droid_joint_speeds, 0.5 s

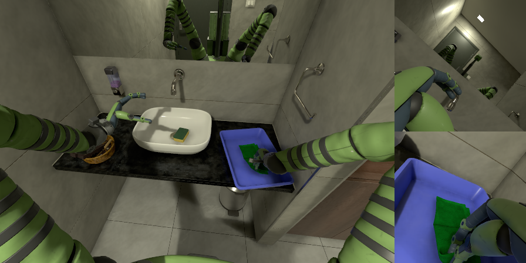R joints 12 29 12 131 37 -34 -45, 593 -237 841, 13 4 -99, 98 -14 13, 0, tips 13 31 146, 24 45 145, 6 45 144. L joints 5 9 -22 129 -62 -64 93, 598 281 1155, 48 -87 -12, -86 -43 -29, 118, tips 15 27 141, 23 -110 144, 6 -110 144. Torso joints 427. Camera 55 9 1546, 73 8 -68, 11 -99 0

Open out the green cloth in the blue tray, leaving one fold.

[0.00, 0.00, 0.00, 0.00, 0.00, 0.00, 0.00, 0.77, -0.001, -0.028, 0.000, 0.001, 0.032, 0.002, 0.000, 0.027, 0.001, 0.00, 0.00, 0.00, 0.00, 0.00, 0.00, 0.00, 0.00, 0.000, 0.000, 0.000, 0.000, 0.000, 0.000, 0.000, 0.000, 0.000, 0.000]
